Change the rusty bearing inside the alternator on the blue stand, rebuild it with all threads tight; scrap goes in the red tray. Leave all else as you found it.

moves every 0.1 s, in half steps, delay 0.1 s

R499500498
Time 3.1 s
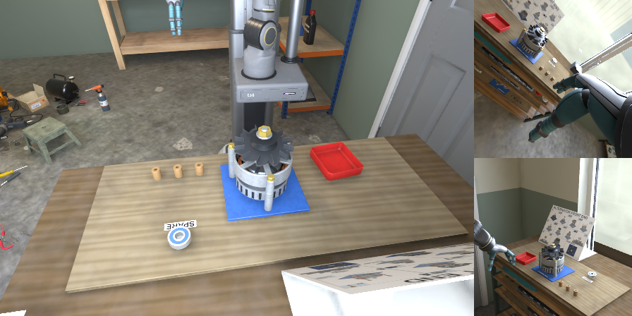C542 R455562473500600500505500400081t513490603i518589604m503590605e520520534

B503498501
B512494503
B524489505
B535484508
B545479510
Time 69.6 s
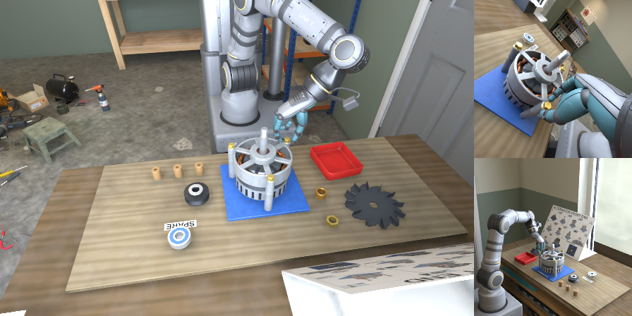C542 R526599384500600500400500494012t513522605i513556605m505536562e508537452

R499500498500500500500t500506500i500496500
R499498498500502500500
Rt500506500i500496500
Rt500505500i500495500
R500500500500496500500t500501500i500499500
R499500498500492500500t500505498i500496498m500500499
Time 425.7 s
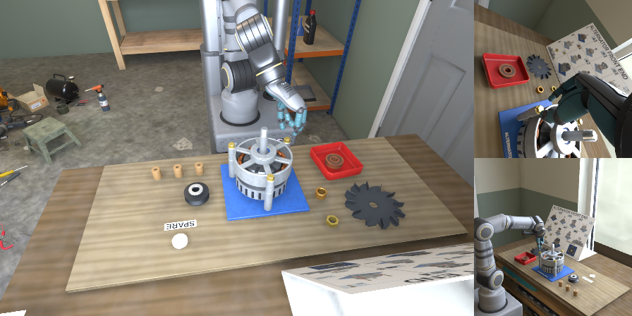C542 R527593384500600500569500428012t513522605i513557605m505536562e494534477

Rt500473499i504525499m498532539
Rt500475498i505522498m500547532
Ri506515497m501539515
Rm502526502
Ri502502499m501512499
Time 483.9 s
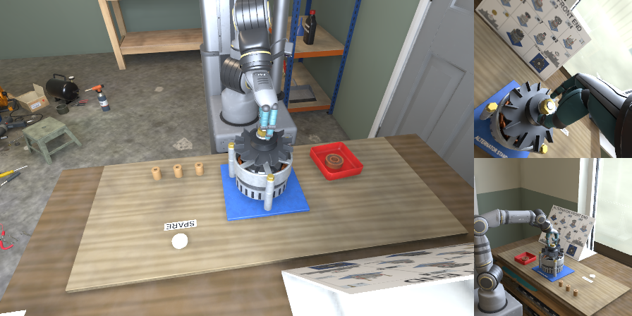C542 R512584373500600500523500403024t513514604i512565605m506536562e511535476

R500500497500368500500
R500498497499374498500
R499498498500408497500
R499498498500448497500
hold
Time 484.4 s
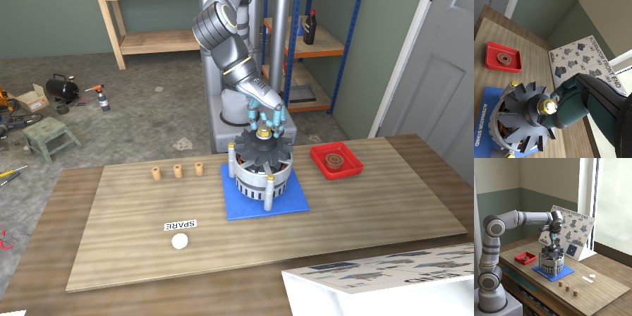C542 R512584372500600500586500450024t513514604i512565605m506536562e497535461

R500498500500494500500
hold
hold
Rt500505500i500495500
hold
Ri500495500
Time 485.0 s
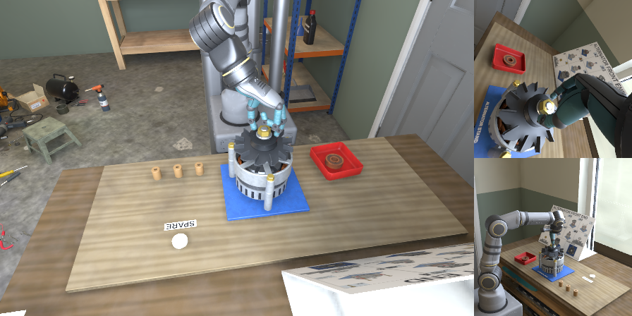C542 R512584372500600500589500454023t513514604i512564605m506536562e496535459

Rt500504500i500495500
Rt500504500i500495500
Rt500504500i500495500
Rt500504500i500495500
Rt500499500i500495500
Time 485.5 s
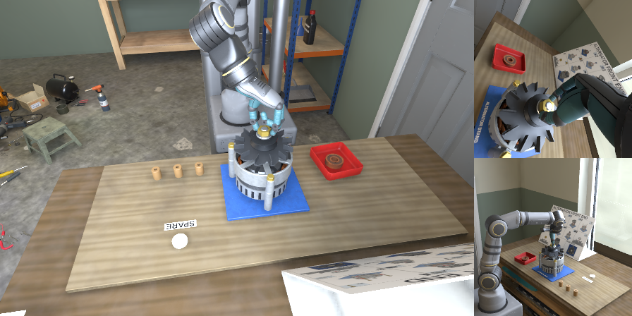C542 R512584372500600500589500454014t513520605i513556605m506536562e496535459

Rt500501500i500498500
Rt501511497i502491497m500500499
Rt502522494i503482493m500500497
Rt503528490i505475489
R500500500500504500500i504476489m500500497
R500500500500510500500t503527490i505475489m500500497
R500498500500536500500
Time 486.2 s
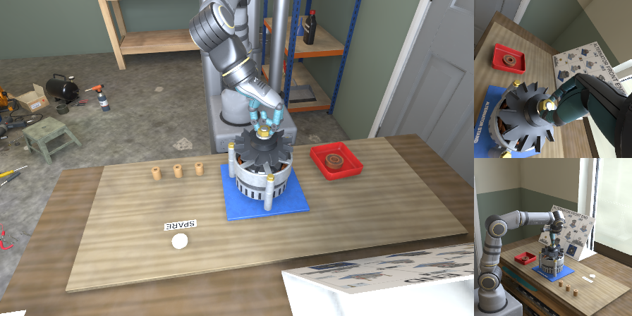C542 R512584372500600500588500453010t513522604i513553605m506536559e496535459

R500500500500574500500m500500497
R500500500500600500500
R499498498500602500500e554498572
R499498498499594498500m500500498
R499500498498586501500
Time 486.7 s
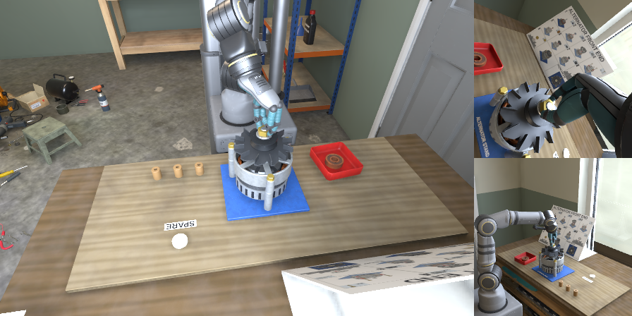C542 R512584372500600501554500416009t511523604i513553605m506537555e502534469

R499500498498584501500
R499498498498582501500m500501498
R499498498500582500500
R500498500500582500500e559514509
R498500501500582500500
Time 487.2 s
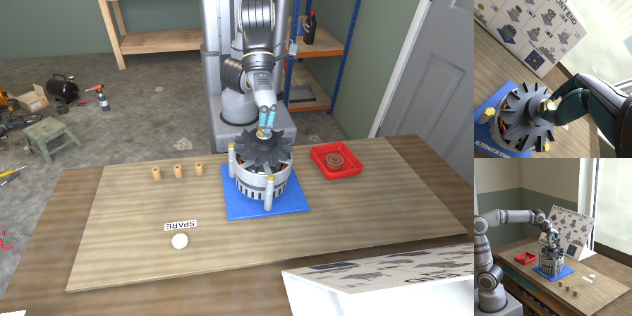C542 R512584372500600500499500400010t511523604i513553605m506537553e512535476

R498500501498582501500
R497498500498582501500t509526490
R496498501501582502500
R497498502501574502500e567528469
R498500501500498500500
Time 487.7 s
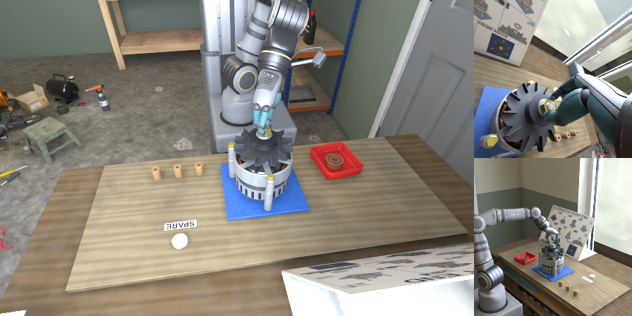C542 R512584372500600500446500416009t507523604i513553605m506538553e524539475

Rt513526490
hold
hold
R500498500
hold
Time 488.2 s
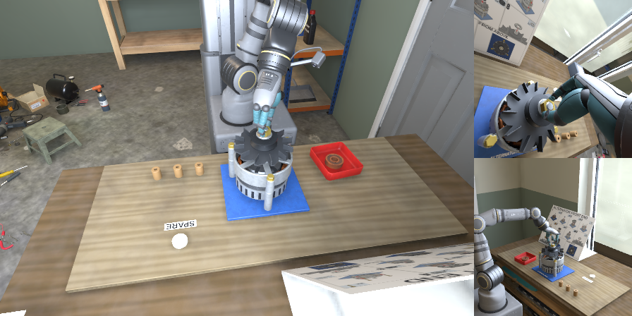C542 R512584372500600499452499412010t509523604i513553605m506538552e524539475

R500498500502510499500
R498498501503522500500t512527489i505476489
R498498501503534500500
R498498501501542502500
R498498501500544500500e545522477
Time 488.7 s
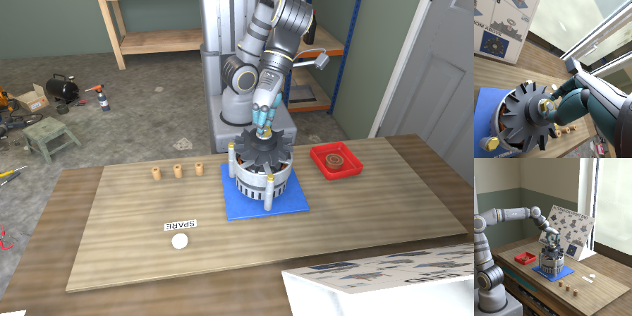C542 R512584372500600500442500418010t509523604i513553605m506538552e525539474

R498498501500546500500
R500498503500536500500
Rt516527489
R498498504
Rt519527489
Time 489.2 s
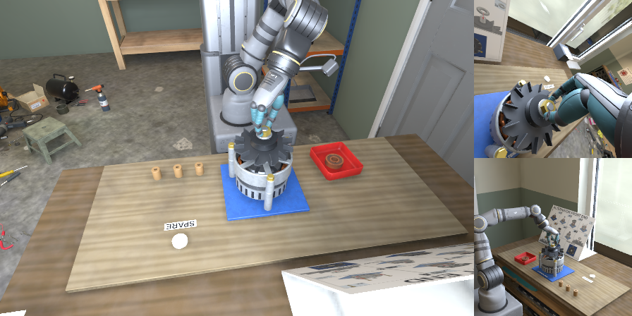C542 R512584372500600500425500433010t505523604i513553605m506538552e532543470

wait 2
R498498501500500500500
hold
Rt520528488i505476490
hold
R500500500500500500500
hold
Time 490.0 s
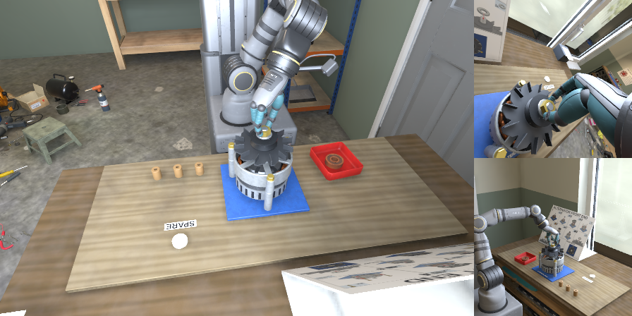C542 R512584372500600499426499433010t506523604i513553605m506538552e532543470

hold
hold
Rt515524491i503480492
R498498501502506499500t508510498i501491498
R498498504502508499500t500499500i500501500
R498498504503510500500i500501500
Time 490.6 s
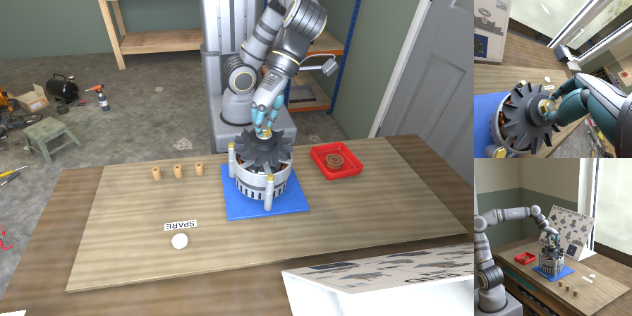C542 R512584372500600499426500432011t506523604i513554605m506538552e532543470

Rt501498500i500501500
Rt501498500i500501500
Rt501495500i500502499
Rt504491500i500509499m500499504
Rt505487501i500516499m500498506
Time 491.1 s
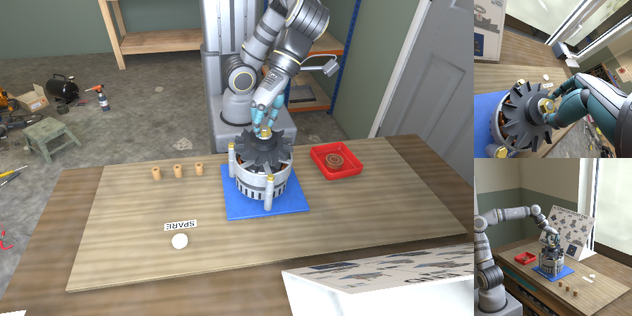C542 R512584372500600500424500435017t506519604i513559605m506538553e533543470

Rt505485500i500519499m500498506
Rt503487500i500513500m500500505
Rm499501504
Rt501496500
hold
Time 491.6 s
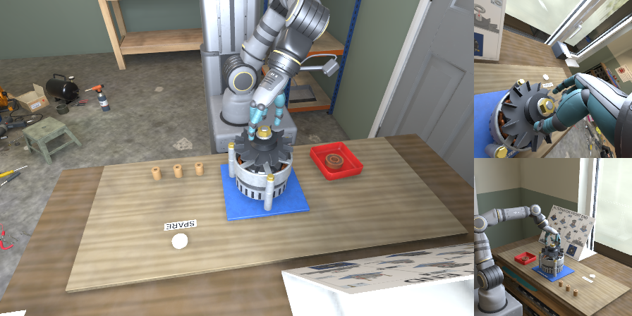C542 R512584373500600500424500435044t512501604i513579605m505536561e533543470

Ri500499500m500500501
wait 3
R499496498
R499482498
R497462500500498500500
R497438507500488500500
R496420515499474498500
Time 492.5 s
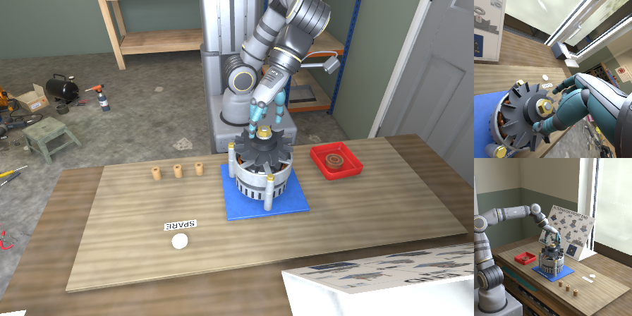C542 R512582373500600500424500435044t513500604i513578605m505536562e533543469

R495416534502444499500
R492422550502416499500e441478575
R490434564502394499500e438484585
R488442568502386499500e439490576
R489450563500392500500
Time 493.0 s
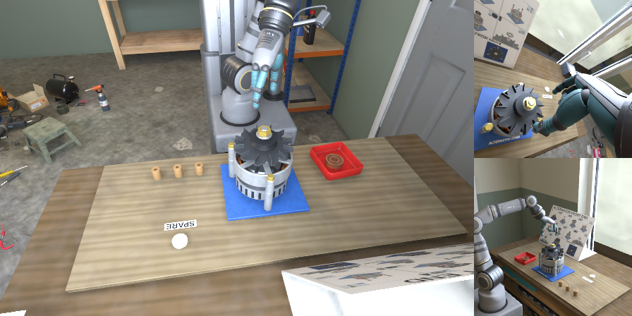C542 R511566380500600500455500411044t513500604i513578605m505536562e523539480

R489460553500408500500
R493472535499436498500
hold
R499494506502486499500
hold
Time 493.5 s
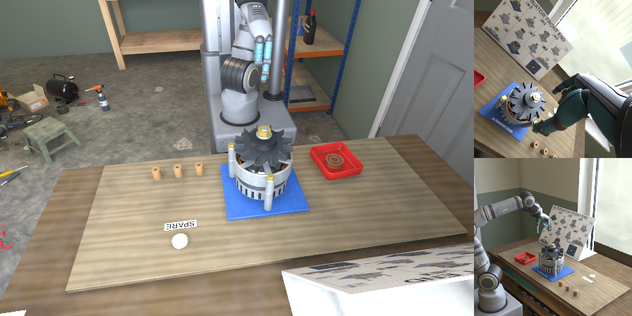C542 R509558390500600500512500401044t513500604i513578605m505536562e514538488

hold
R499500498
hold
hold
hold
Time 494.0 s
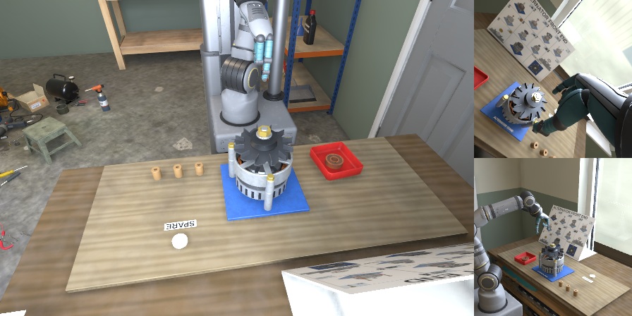C542 R509558390500600500513500401044t513500604i513578605m505536562e514538488

hold
hold
hold
hold
hold
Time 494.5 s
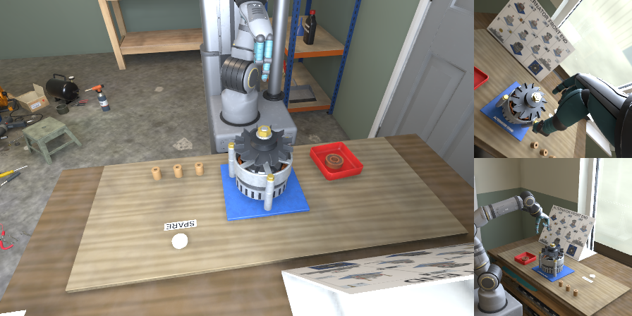C542 R509558390500600500513500401044t513500604i513578605m505536562e514538488

done
